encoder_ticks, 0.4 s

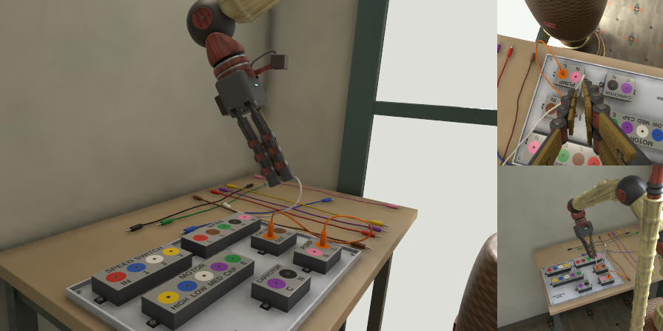R joints -28 22 22 80 2 86 4, 469 248 172, -46 -20 -87, -40 92 0, 9. Torso joints 139. Camera 107 737 316, 65 -73 -22, -74 -67 6
1727,2294,2301,2956,2075,3024,2092,9,139

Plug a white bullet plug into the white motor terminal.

1622,2375,2273,2875,1941,3090,1874,0,140
